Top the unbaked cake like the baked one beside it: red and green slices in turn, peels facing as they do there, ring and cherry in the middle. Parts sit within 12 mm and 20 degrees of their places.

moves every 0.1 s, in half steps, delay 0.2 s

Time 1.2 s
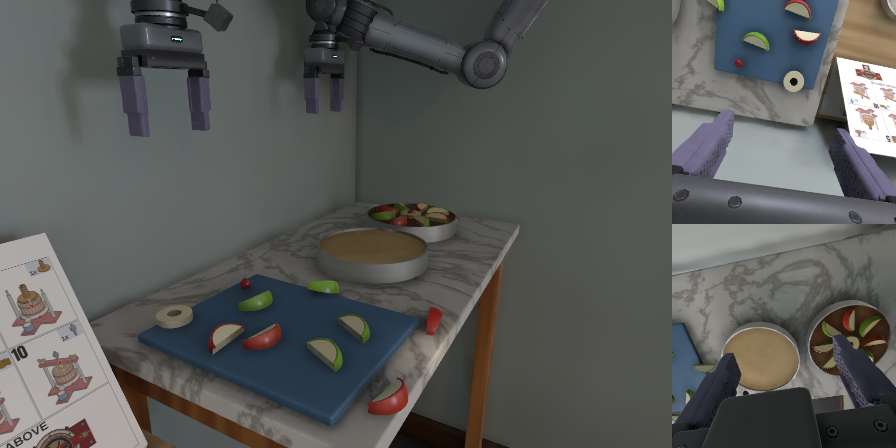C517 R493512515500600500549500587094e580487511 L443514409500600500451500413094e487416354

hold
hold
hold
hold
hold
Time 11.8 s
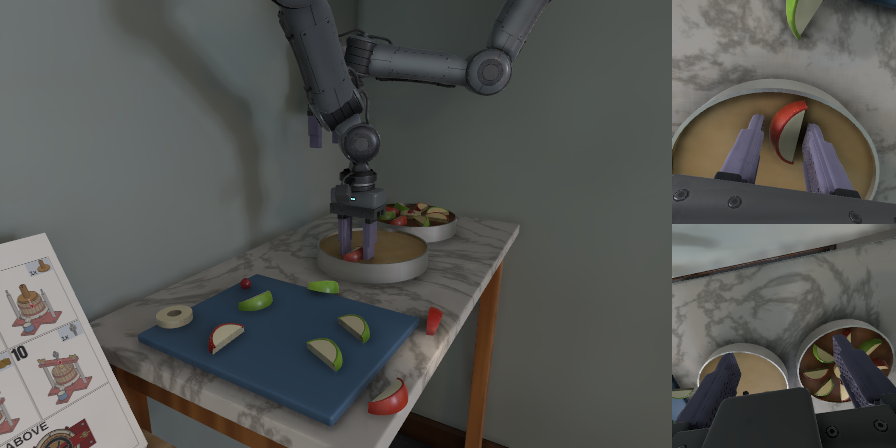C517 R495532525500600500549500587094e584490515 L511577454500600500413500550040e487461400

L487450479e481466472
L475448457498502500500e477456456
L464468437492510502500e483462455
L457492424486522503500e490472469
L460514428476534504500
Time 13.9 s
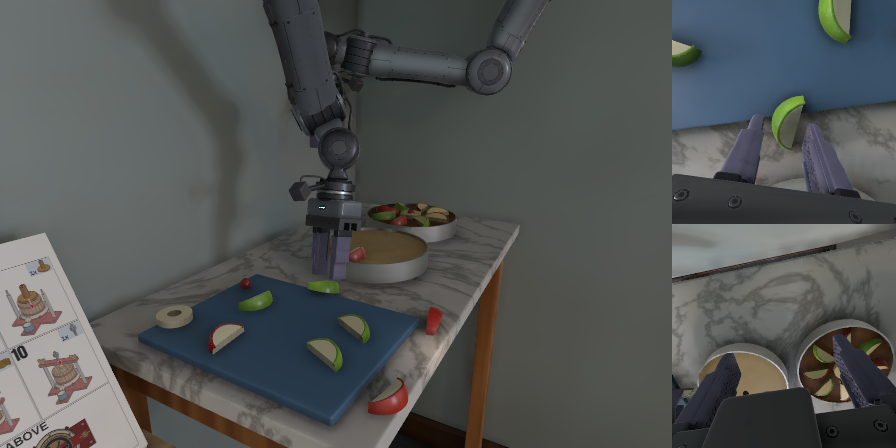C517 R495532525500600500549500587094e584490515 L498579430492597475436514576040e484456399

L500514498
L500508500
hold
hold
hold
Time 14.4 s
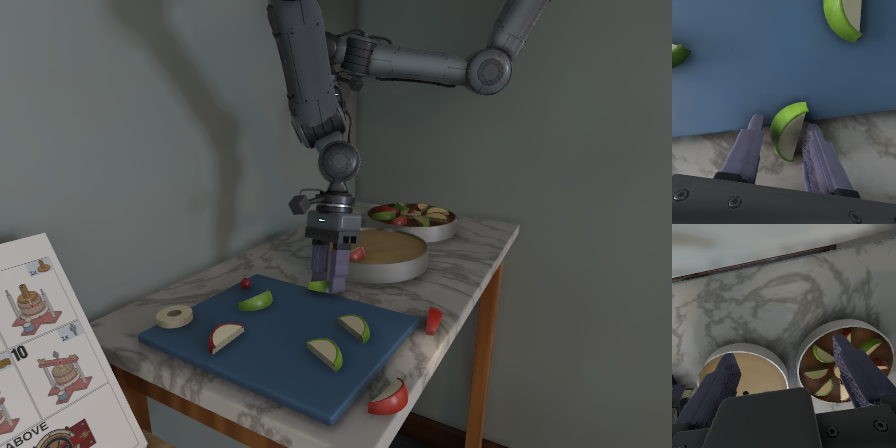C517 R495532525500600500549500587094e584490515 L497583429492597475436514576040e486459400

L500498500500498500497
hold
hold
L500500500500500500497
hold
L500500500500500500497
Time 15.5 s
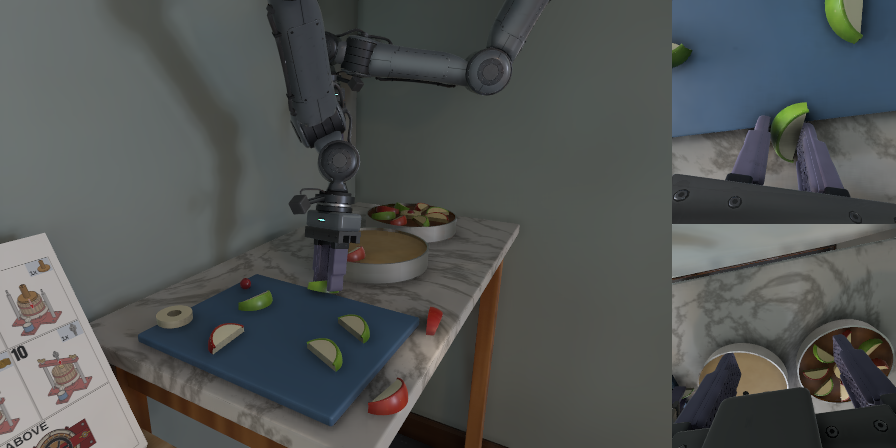C517 R495532525500600500549500587094e584490515 L497583429492597475436514575029e486459400

L500500500500500500497
hold
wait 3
L501484504
L502464508e486478501
L500438510
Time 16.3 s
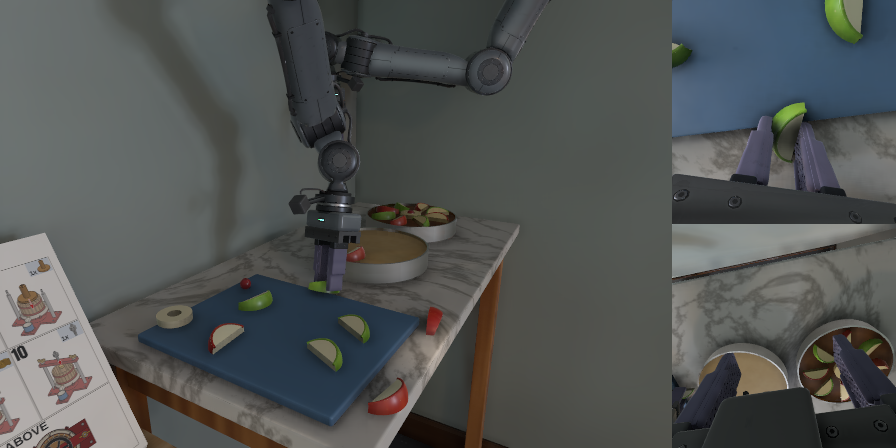C517 R495532525500600500549500587094e584490515 L497583429492597475436514575025e486459400

L502424518500502500500
L504442549503508495500
L508470583509516487500
L510490600516526482500
L510500600521532478500
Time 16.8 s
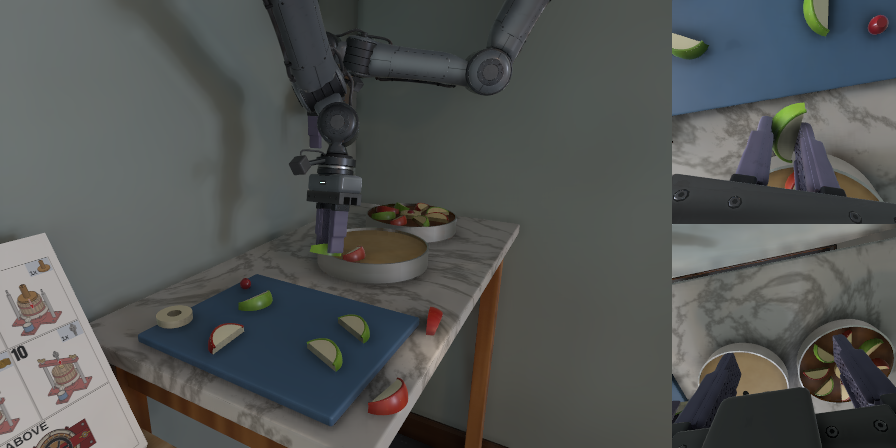C517 R495532524500600500549500587094e584490515 L498567437493597478440514578025e481451400

L510508592525534477500e497494523
L509512578526534481500
L507510554521528487500
L506508534516520490500
L502504516
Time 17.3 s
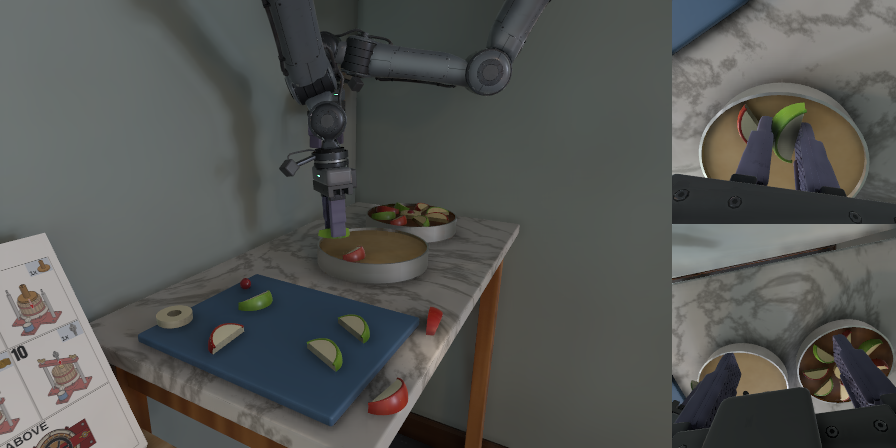C517 R495532525500600500549500587094e584490515 L501569462508600498468504595025e481450408

L501502504
L500500502502500500500
L500500500
hold
hold
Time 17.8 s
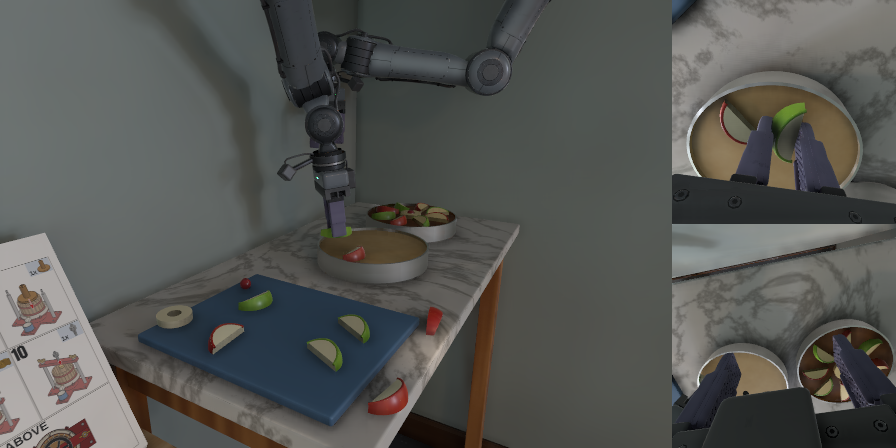C517 R495532525500600500549500587094e584490515 L501569465512599504474500597025e481451408

hold
L501500498
hold
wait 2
L500512500
L502524501498500500500
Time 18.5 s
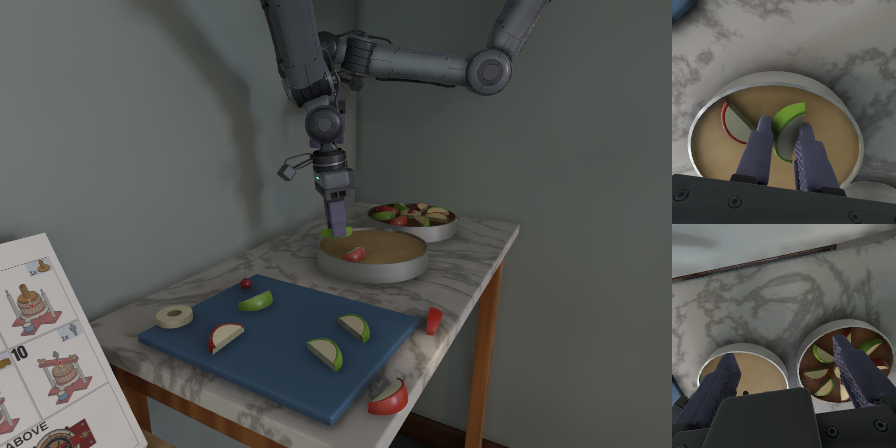C517 R495532525500600500549500587094e584490515 L502569465512599504474500597025e481451408

L505528503
L501526504
L500522500498500500500
L502516501
hold
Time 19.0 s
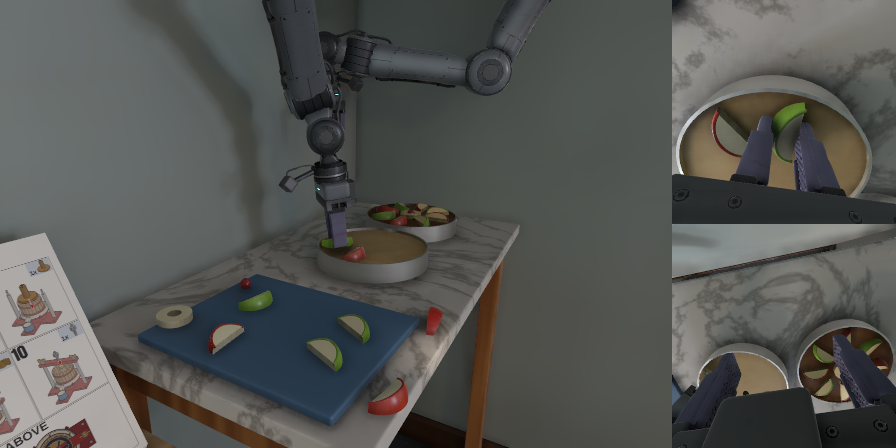C517 R495532525500600500549500587094e584490515 L502576465512599502474501597025e483454410

hold
hold
hold
L500500500500502500515
hold
hold
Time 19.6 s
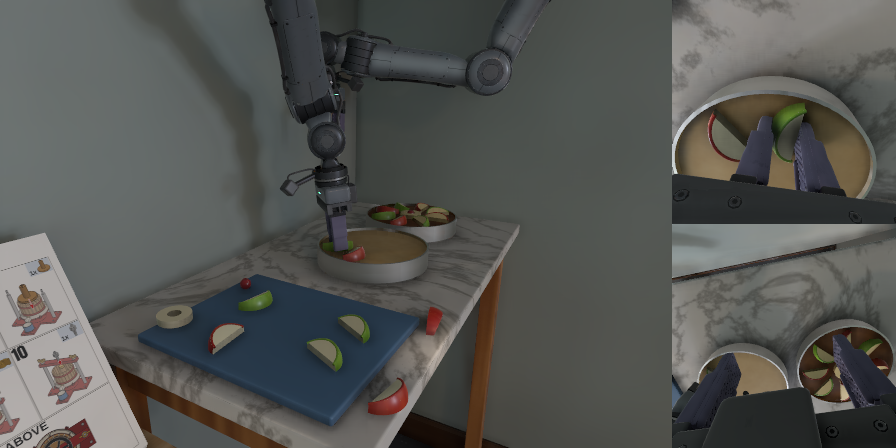C517 R495532525500600500549500587094e584490515 L502577465512599502474501597025e484455411

hold
hold
hold
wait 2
L498484499
L496466493
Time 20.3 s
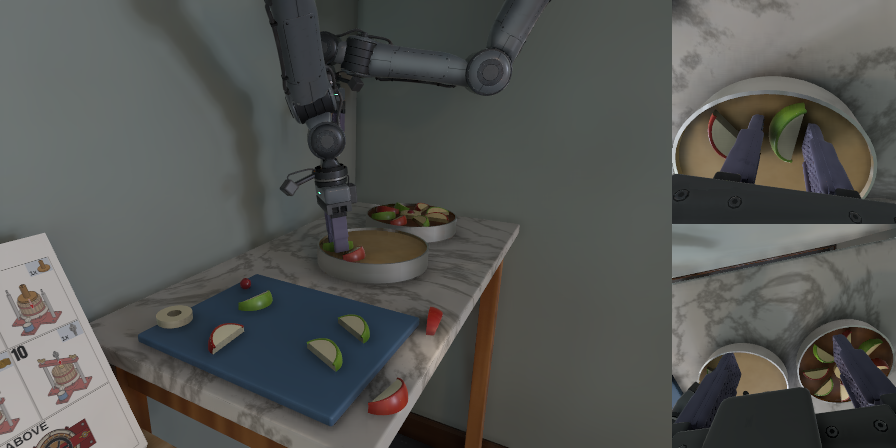C517 R495532525500600500549500587094e584490515 L502577465512599502475501597040e484455412

L498456467
L506458439500498498500
L511472417500496500500e486470425
L514488406498492500500
L517496401498488500500
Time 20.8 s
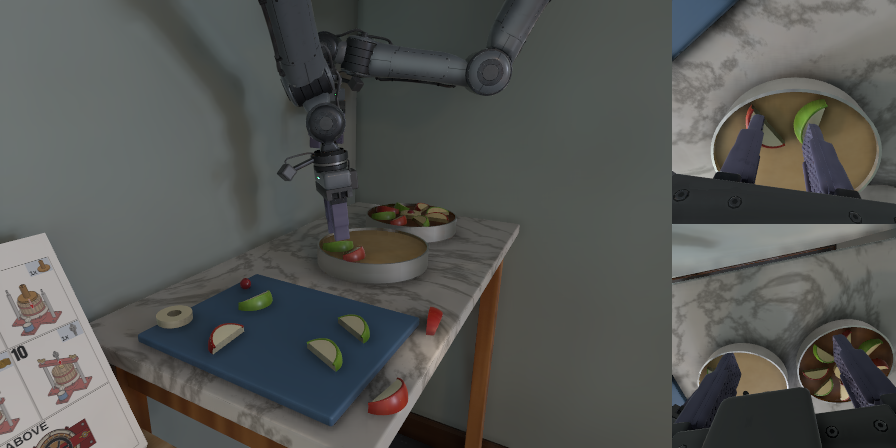C517 R495532525500600500549500587094e584490515 L503568456512599502474501597040e481450403

L517498401499484502500
L517498401497484503500
L517500401497484503500
L516502404499482502500e523480418
L517506401499482502500e533484416
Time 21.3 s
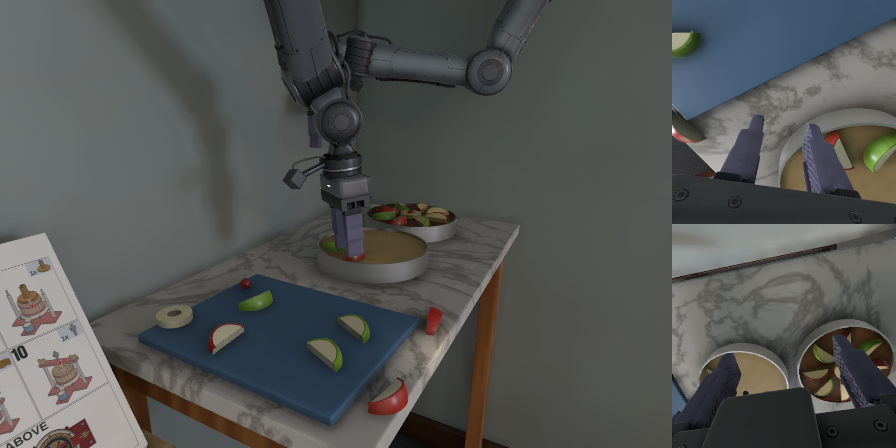C517 R495532525500600500549500587094e584490515 L507566429509600501462503592040e482445379

L517514401499484504500e545492413
L517518403499484504500
L516518404499482502500
L514520404499482502500e544486438
L516520404499482504500
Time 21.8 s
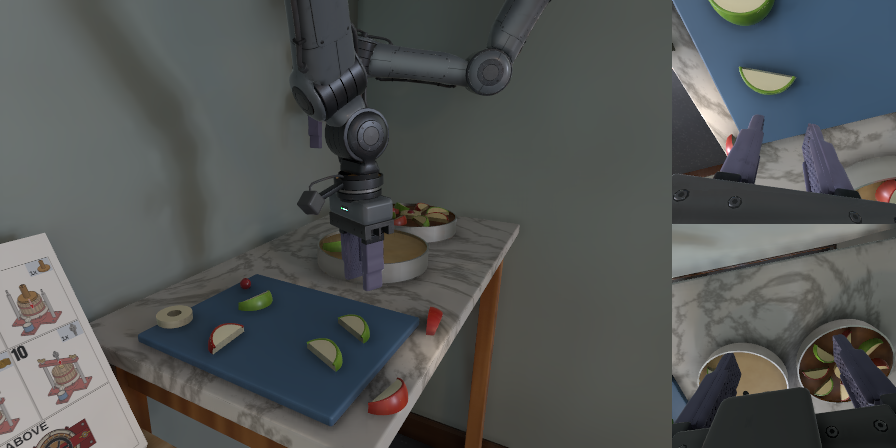C517 R495532525500600500549500587094e584490515 L512569401506600501447502585040e492441356

L517520403499484504500
L514520404499484504500
L514518406499482502500
L514516414499482502500
L512514431499484504500
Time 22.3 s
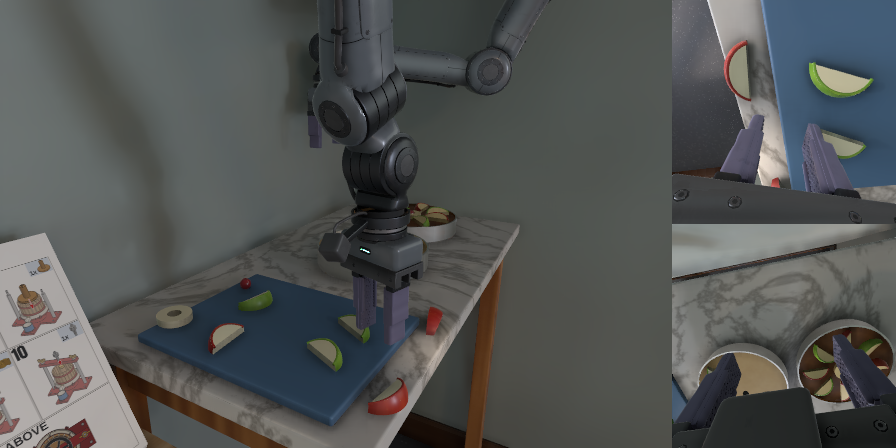C517 R495532525500600500549500587094e584490515 L516575374502600500433501574040e502437342

L508510451501488504500
L505506468500492502500
L503502485
L501500496500498500500
L500500500
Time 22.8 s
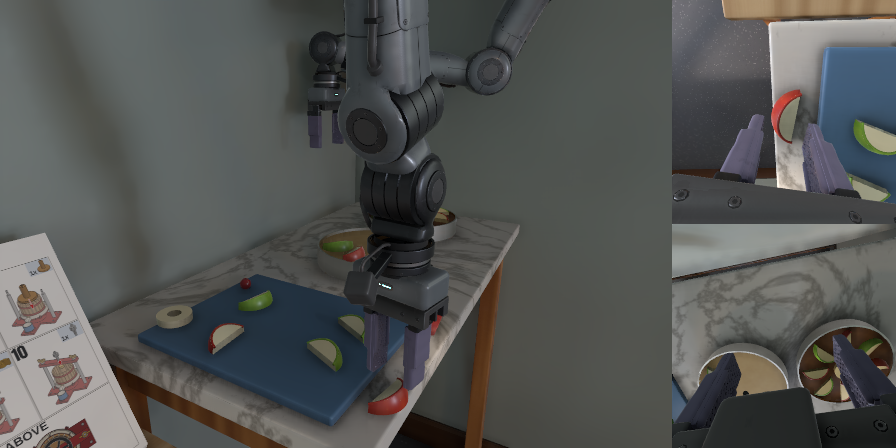C517 R495532525500600500549500587094e584490515 L518578360500600500425500566040e507435338

hold
hold
hold
L499500502
hold
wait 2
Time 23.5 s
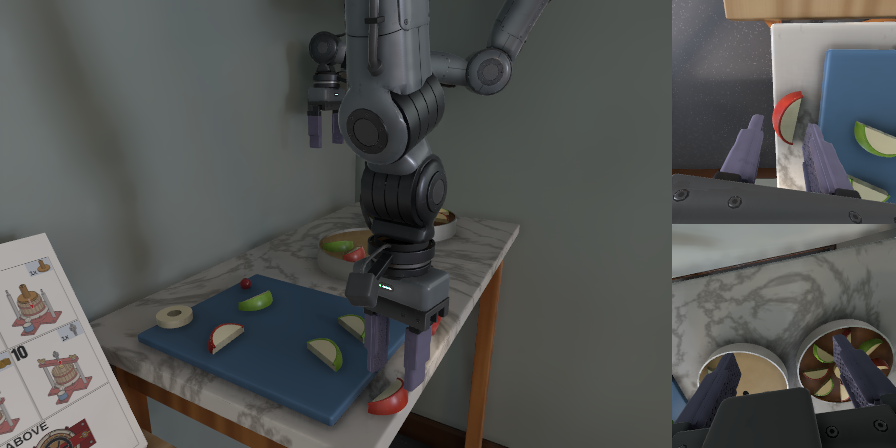C517 R495532525500600500549500587094e584490515 L518578360500600500425500566040e507435338

L500514502
L500528502500498500500
L502534501
L502532500500498500500
L500524500500498500500
L500516500498498500500
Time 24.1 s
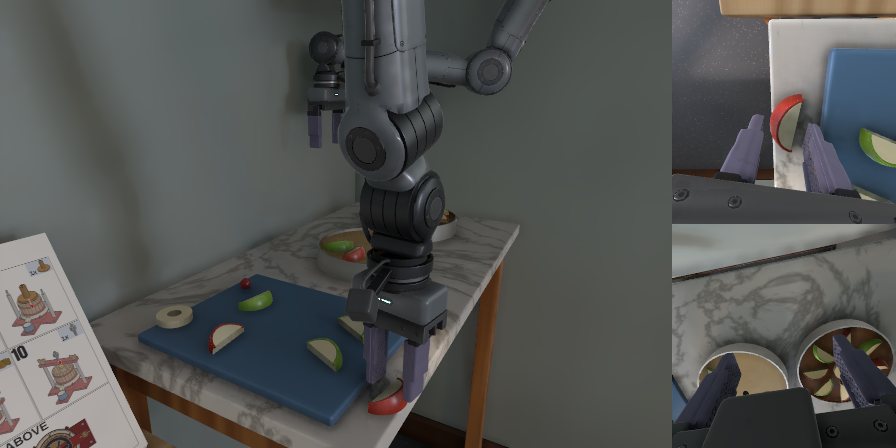C517 R495532525500600500549500587094e584490515 L519583360500600500424500565040e506440340

hold
L500502500
hold
hold
L500500500500500500497
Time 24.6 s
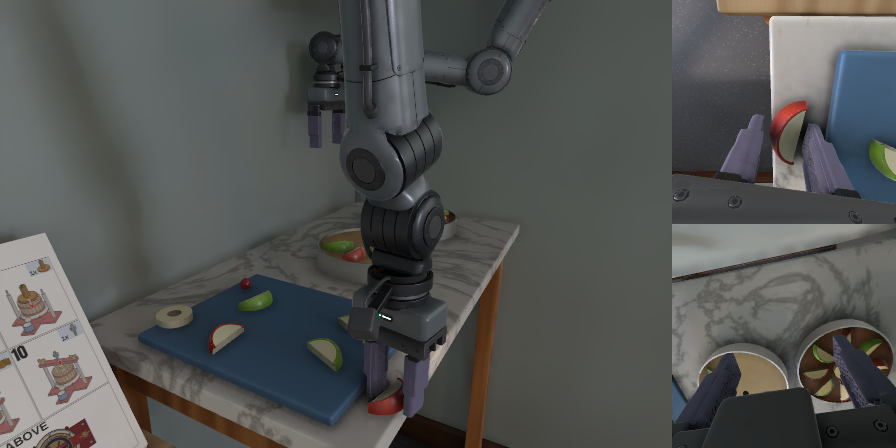C517 R495532525500600500549500587094e584490515 L519587360500600500423500564040e505444343

L500500500500500500496
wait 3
L500500500502500500497
hold
L500500500500500500497
hold
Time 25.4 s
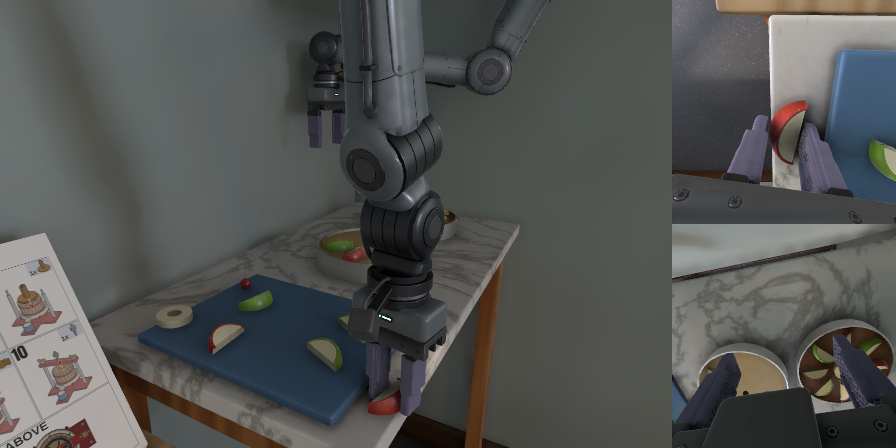C517 R495532525500600500549500587094e584490515 L519587360500600500423500564033e505444343

L500500500500500500497
hold
L500500500500500500497
hold
hold
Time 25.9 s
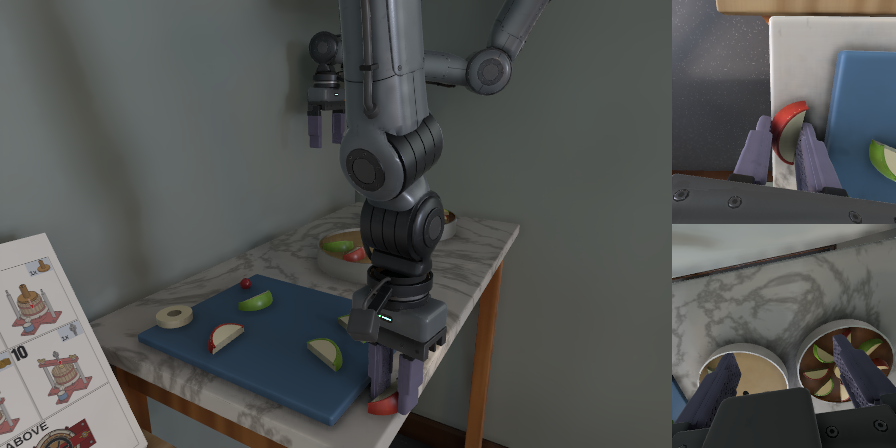C517 R495532525500600500549500587094e584490515 L519587360500600500423500564026e505444342

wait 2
L500482500
L500462500
L498438500
L499424513
L495432547500508500500
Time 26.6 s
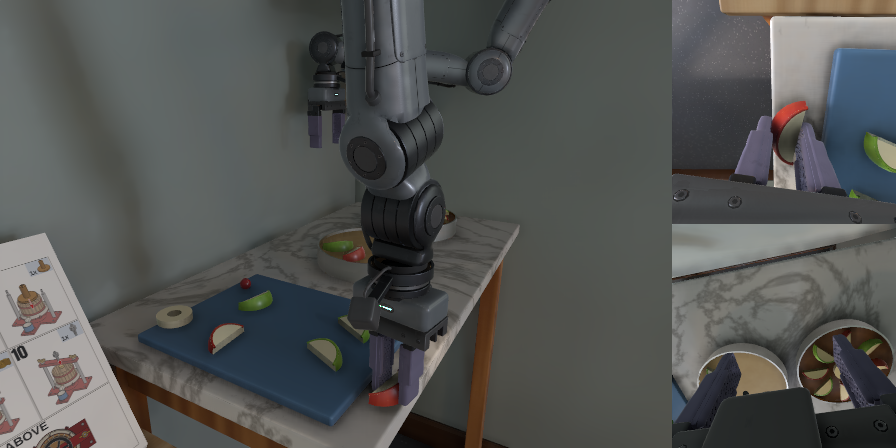C517 R495532525500600500549500587094e584490515 L519582360500600500423500564026e506440340

L491452582500516500500
L486474604500526500500
L487490608500534500500
L486498611500536500500
L488502610500536500500
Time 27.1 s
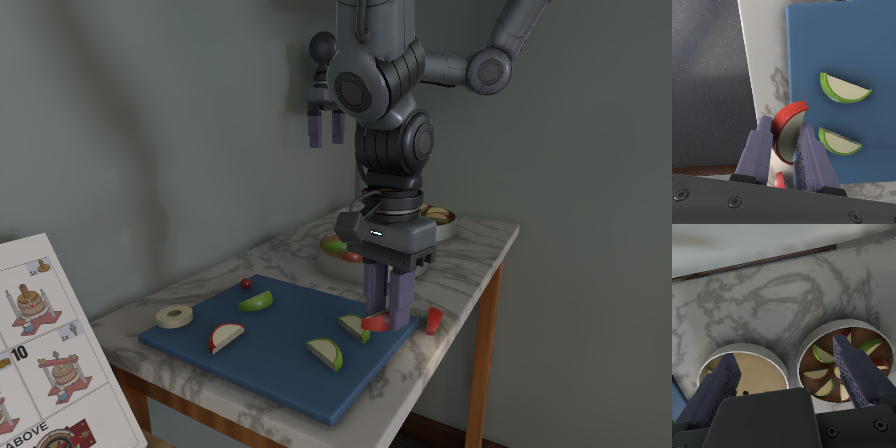C517 R495532525500600500549500587094e584490515 L517567376500600500431500573026e506432337

L486502611500536500500
L487500608500536498500
L487500608500536500500e454540583
L487500608500536500500
L485500609500536500500
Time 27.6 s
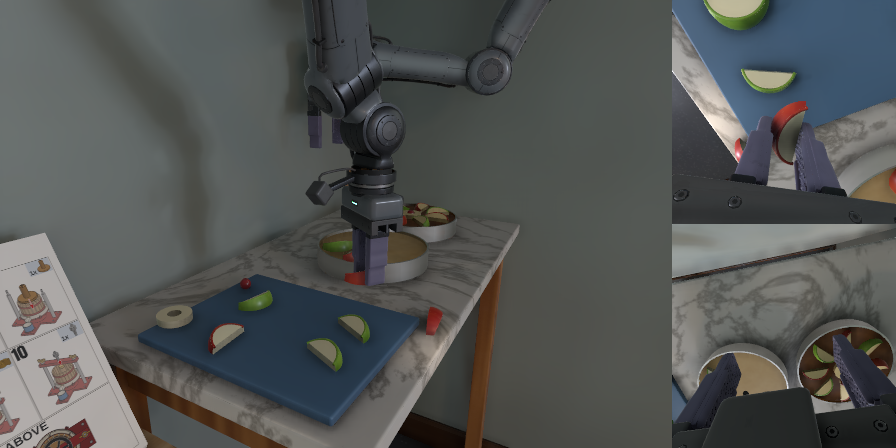C517 R495532525500600500549500587094e584490515 L513567406500600500461500592026e496444353

L485500609500536500500
L487500608500536500500
L487500608500536500500
L486498611500536500500e483514609
L487500608498536500500e490510610
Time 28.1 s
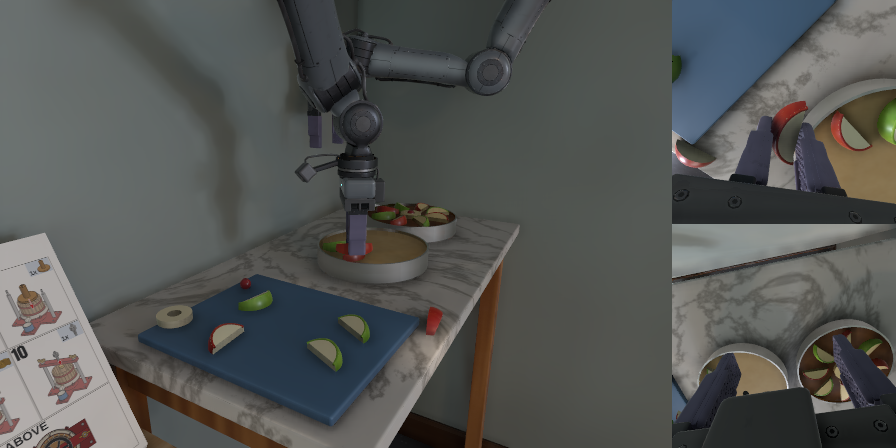C517 R495532525500600500549500587094e584491515 L509567436500600500495500600026e486453379

L487502608500536500500e498508608
L488504604500536500500
L489506589500536500500
L491510574500534500500
L493510549500526500500
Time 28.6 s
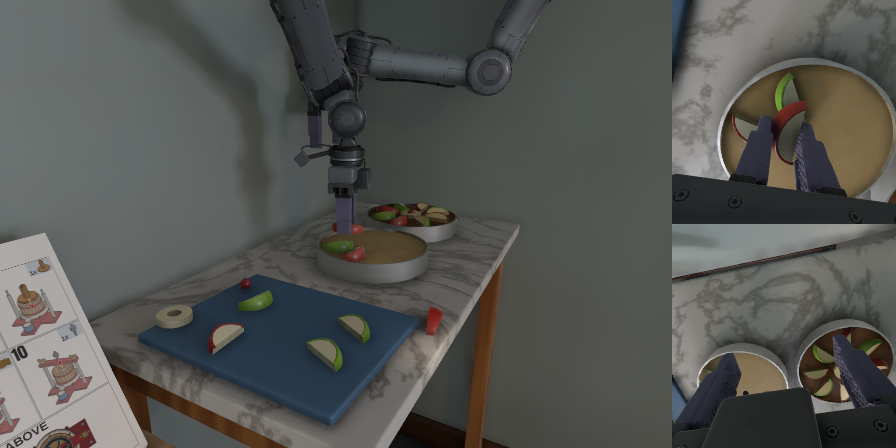C517 R495532525500600500549500587094e584490515 L506568466500600500530500596026e484456408

L497508532500518500500
L497504513500510502500
hold
hold
hold
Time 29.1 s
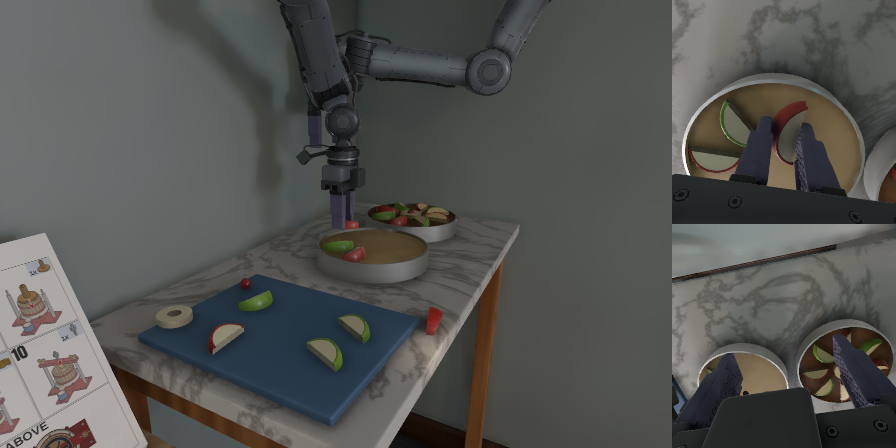C517 R495532525500600500549500587094e584490515 L504570479500600499550500587026e487456422

hold
hold
hold
L500502498
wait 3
L502510500
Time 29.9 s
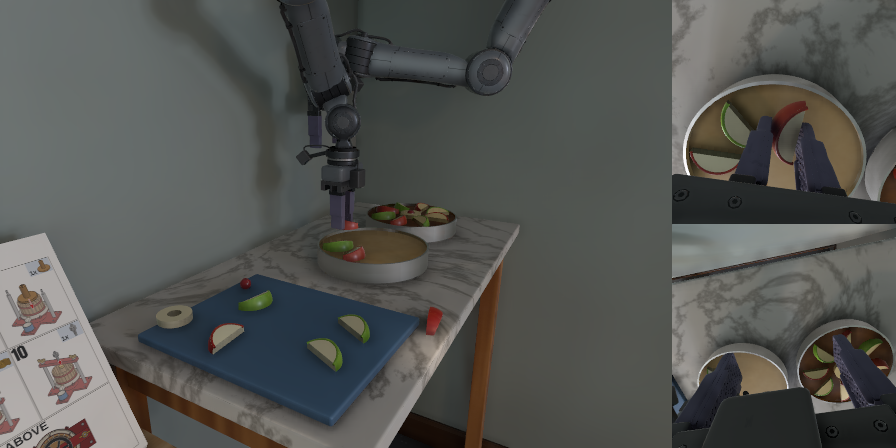C517 R495532525500600500549500587094e584490515 L504570479500600500550500587026e487456421

L502522500
L502528500
L500526500502502500500
L499520502
L498516500
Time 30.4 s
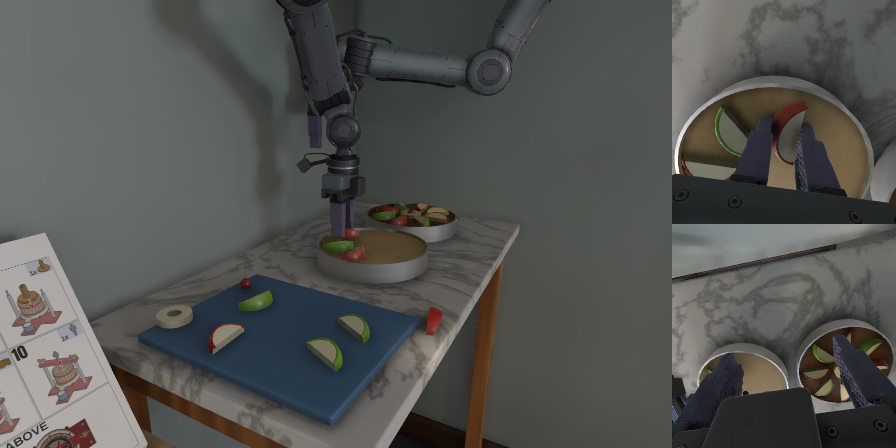C517 R495532525500600500549500587094e584490515 L504575479500600500550500587026e488459422

hold
hold
L500500500
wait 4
L500500502
hold
hold
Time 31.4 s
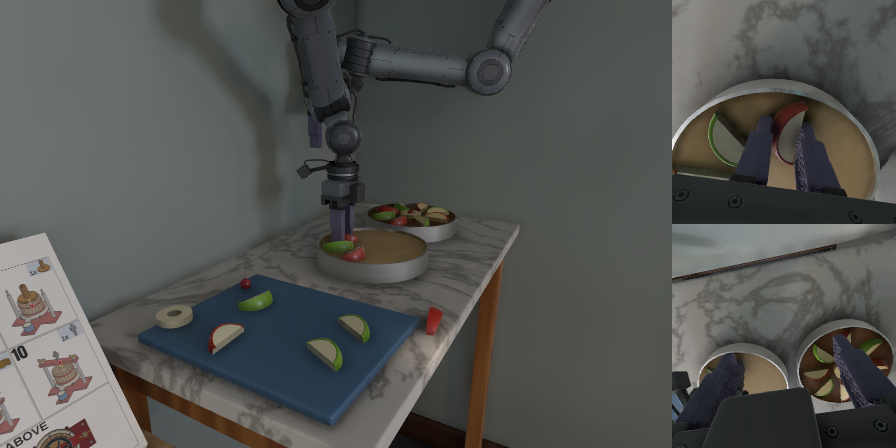C517 R495532525500600500549500587094e584490515 L504577479500600500551500586026e490460423

hold
L500500500500500500515
hold
hold
hold
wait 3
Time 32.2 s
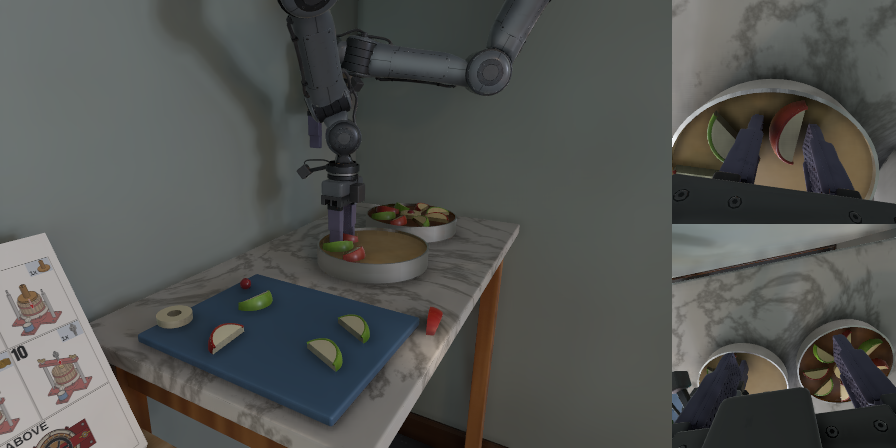C517 R495532525500600500549500587094e584490515 L504577479500600500551500586041e490460423

hold
L500482500
L497464495
L483458471
L472460445498498499500
L463472425498486499500
L457486418500474500500e478476417
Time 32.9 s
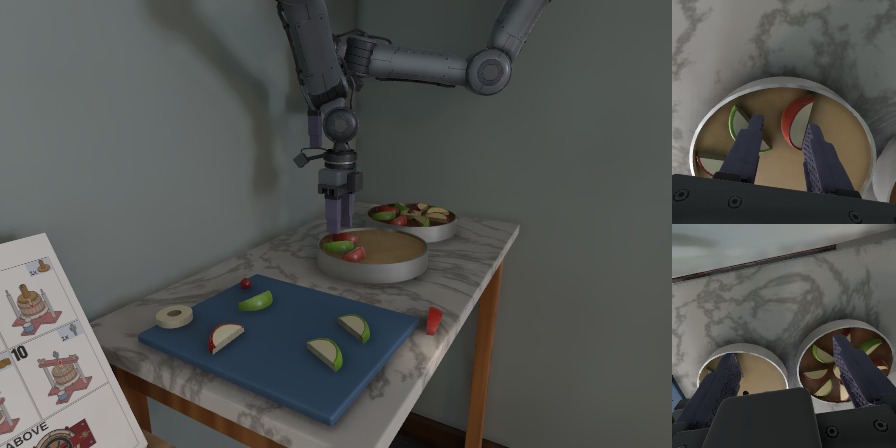C517 R495532525500600500549500587094e584490515 L502570475500600500550500586041e486457419

L456496412500458500500e487482413
L454500412500444500500e497488410
L456506412500438500500e504492415
L454510414500438500500
L456514414500440500500
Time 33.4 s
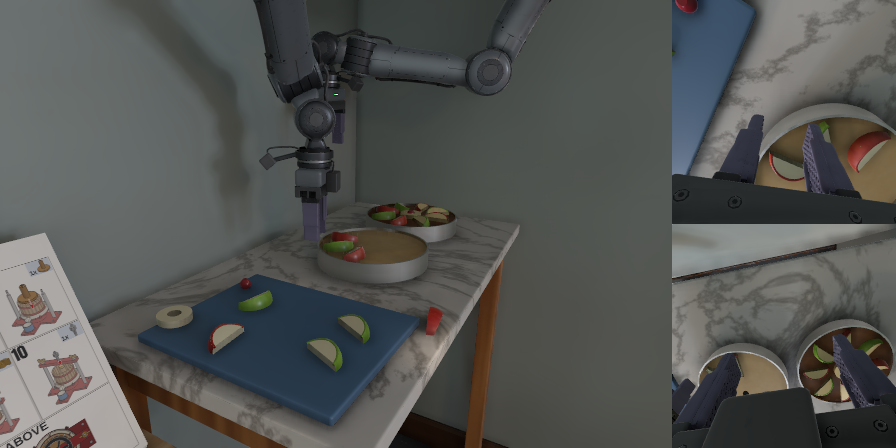C517 R495532525500600500549500587094e584490515 L490567451500600500515500599041e481451396

L455516416500440500500
L456518414500440500500
L455518418500438500500
L461516425500438500500
L466514438500442500500
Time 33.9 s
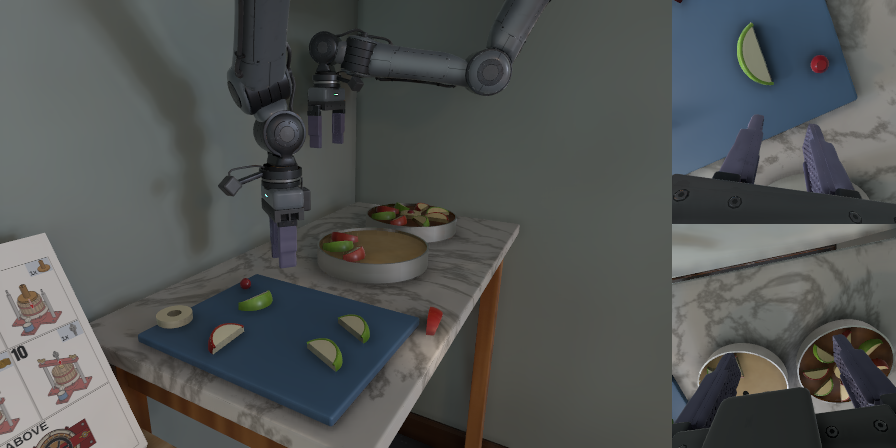C517 R495532525500600500549500587094e584490515 L477571427500600500457500590041e485450376

L476510454500454500500
L485506473500468500500
L493502487500484500500
hold
hold
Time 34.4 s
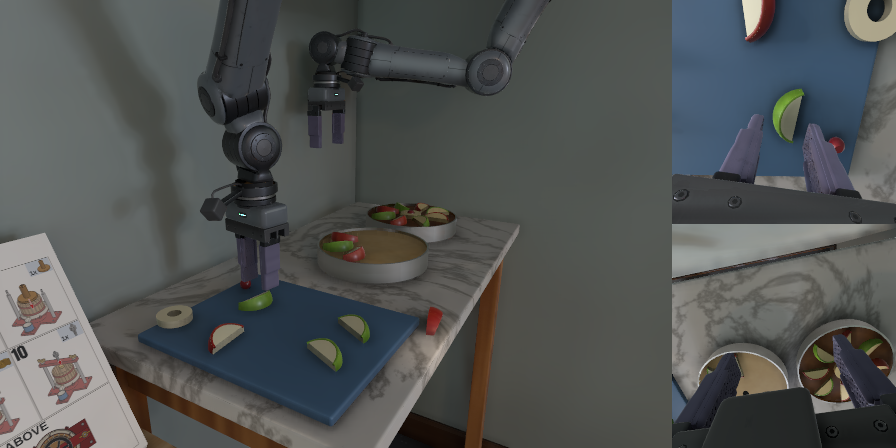C517 R495532525500600500549500587094e584490515 L470574414501600500423500564041e489450367

hold
L502516500
L500530500e498512517
L502534500
L498530500
L500524500
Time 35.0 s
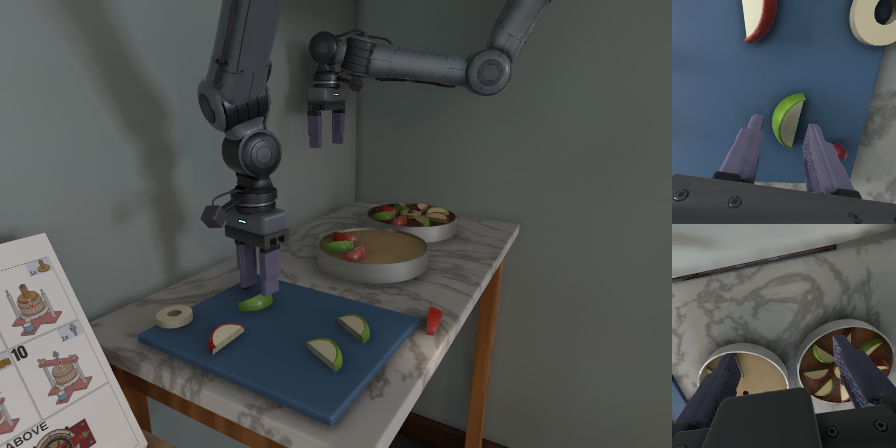C517 R495532525500600500549500587094e584491515 L471578414501600500423501564041e489451369

L500516500
hold
hold
L500500500
hold
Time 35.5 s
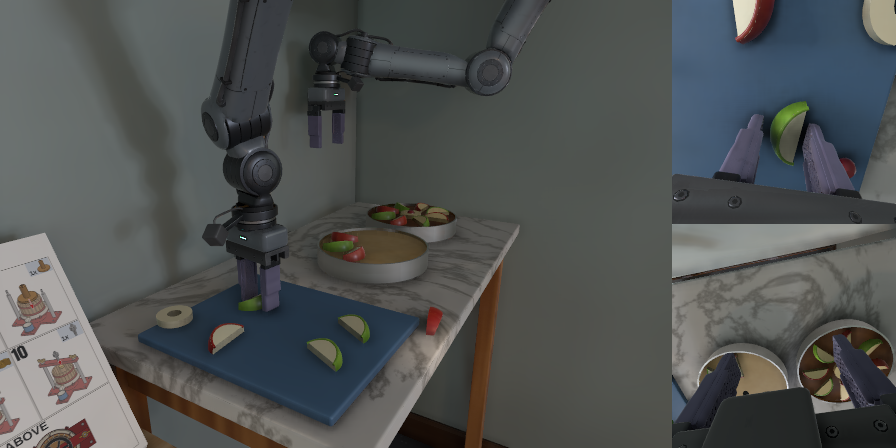C517 R495532525500600500549500587094e584491515 L470583414500600500423500564041e490455372

L500500500500500500497
L500500500500500500496
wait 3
L500500500500500500497
hold
L500500500500500500497
hold
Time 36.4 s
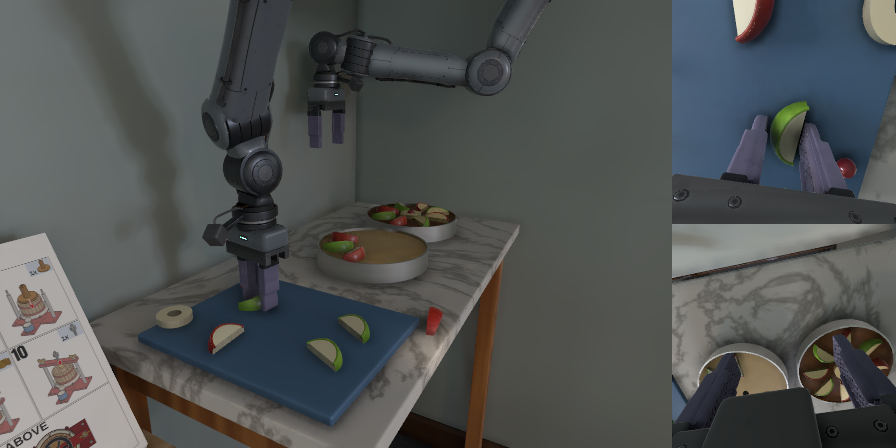C517 R495532525500600500549500587094e584491515 L470583414500600500423500564034e490455372

L500500500500500500497
hold
L500500500500500500497
hold
hold
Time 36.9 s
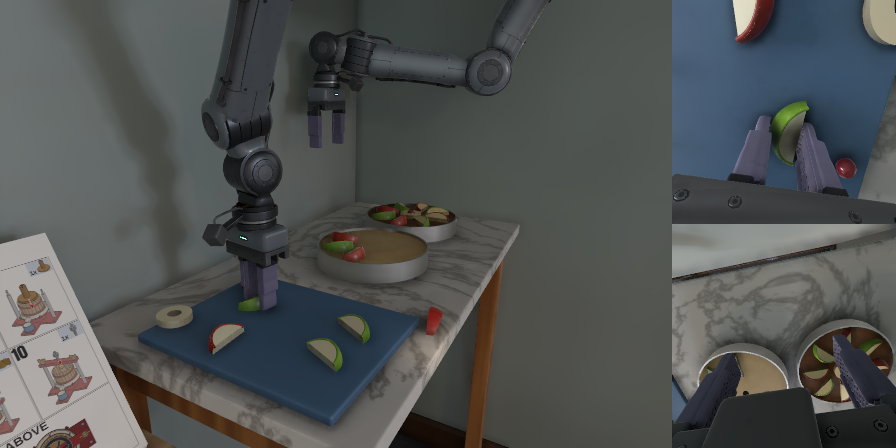C517 R495532525500600500549500587094e584491515 L470583414500600500423500564028e490455372

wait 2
L500482500
L500462502
L505442511
L514432525500504500497
L530446548500516500496
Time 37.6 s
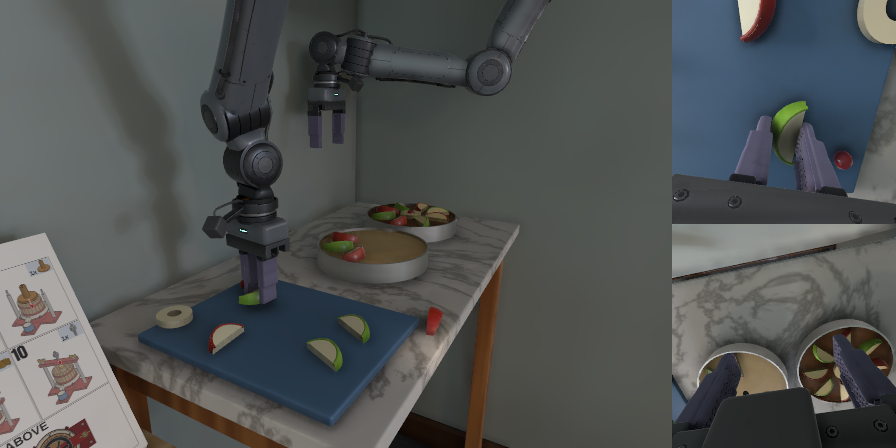C517 R495532525500600500549500587094e584491515 L471579414500600500423500564026e489452370

L541470568500530500508
L548488579500550500500e481504548
L548496579500566500500
L546498579500570500500
L550500578500570500500
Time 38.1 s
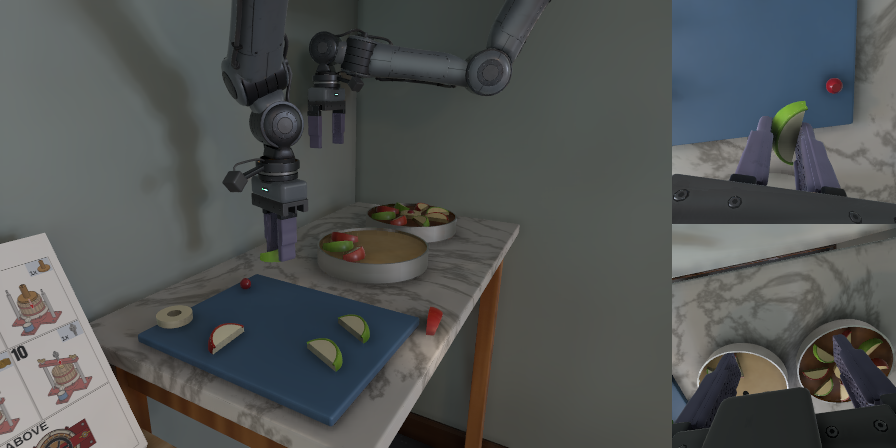C517 R495532525500600500549500587094e584491515 L479567429500600500440500580025e486449372

L548500579500570500500
L548500579500570500500
L546500579500570500500
L548500579500572500500e495504590
L548500579500572500500
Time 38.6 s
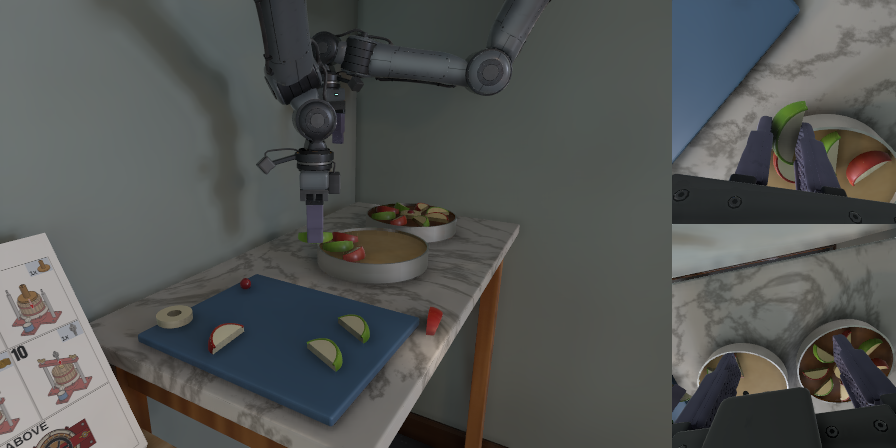C517 R495532525500600500549500587094e584490515 L493567451500600500504500600025e483452392

L546500579500570500500
L548502579500570500500
L548504577500570500500
L542506570500570500500
L535510559500568500500
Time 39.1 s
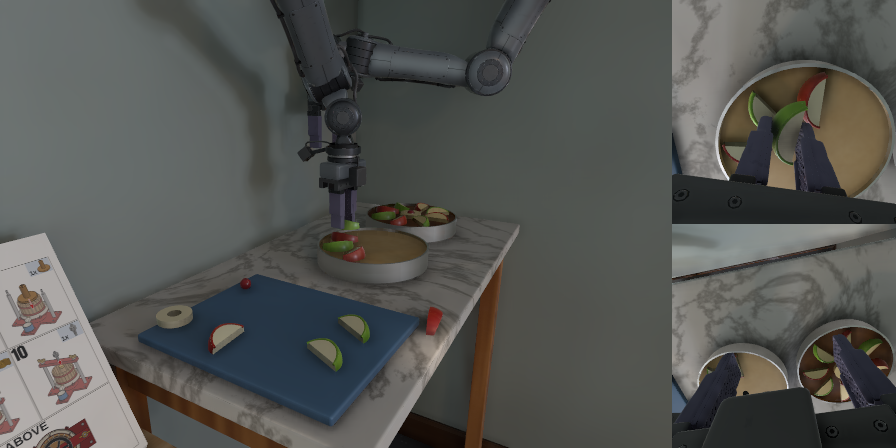C517 R495532525500600500549500587094e584491515 L506567473500600500567500574025e484454417

L527510543500554500500
L517508527500536500500
L507504511500518500500
hold
L500500500
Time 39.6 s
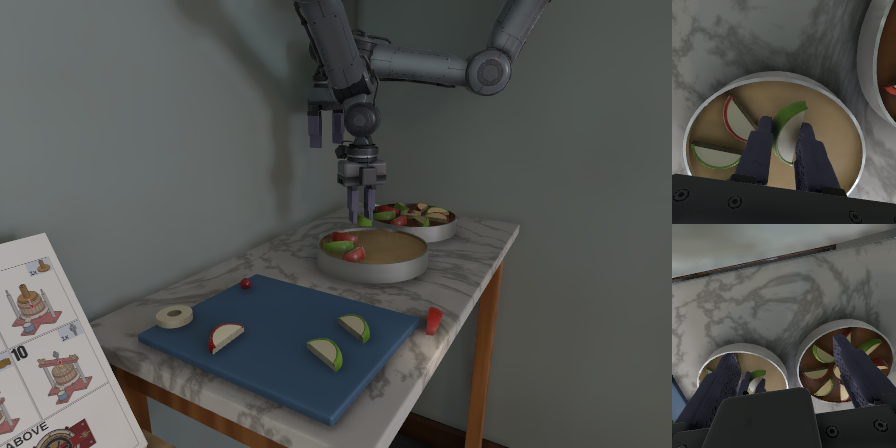C517 R495532525500600500549500587094e584491515 L515570487500600500596500528025e490453435

L500500500500500500500
L500502500
L500512500
L500522500
L502526500
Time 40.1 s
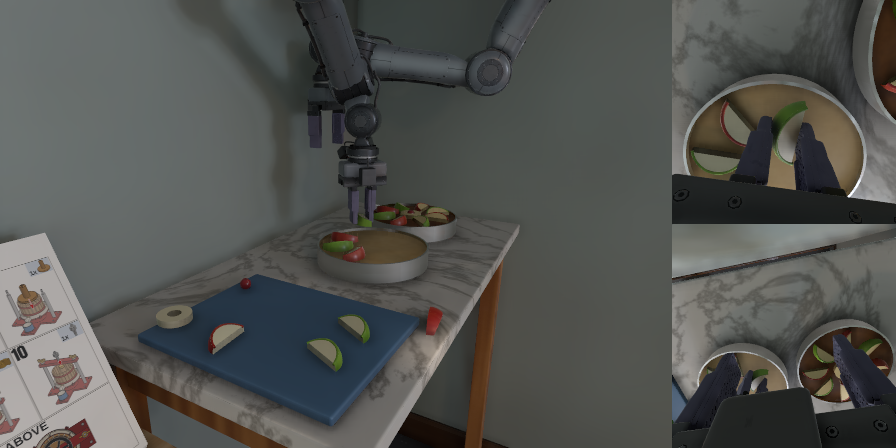C517 R495532525500600500549500587094e584491515 L515570487500600500597500526025e490453435

L502526500
L500522500
L500516502
L500508502
hold
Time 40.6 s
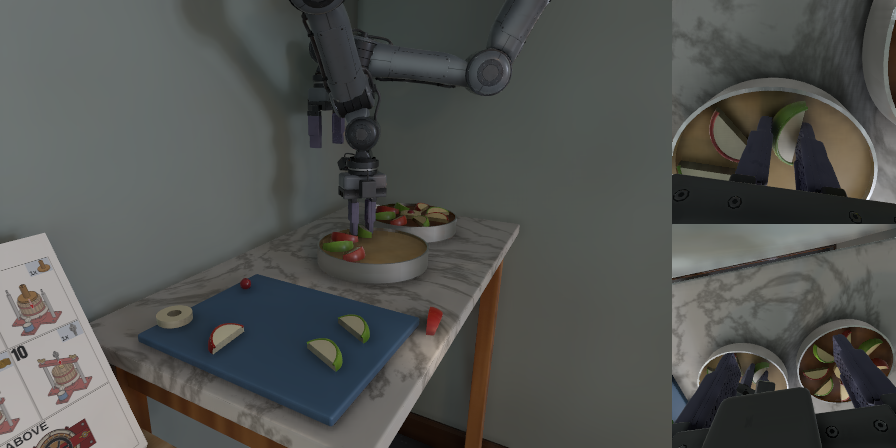C517 R495532525500600500549500587094e584491515 L515577487500600500597500526025e493457437

hold
L500500500500502500515
hold
hold
hold
hold
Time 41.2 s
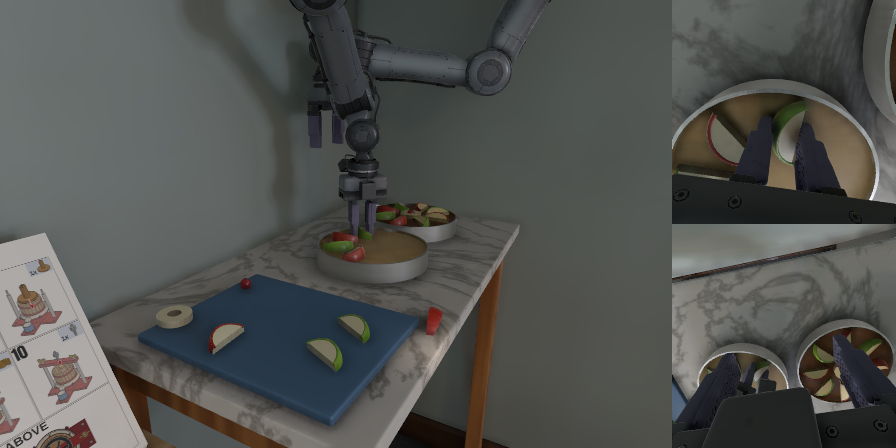C517 R495532525500600500549500587094e584491515 L515577488500600500597500525026e494458437

hold
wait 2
L500482500
L497466495
L483458471e466466471
L470460444e455460449
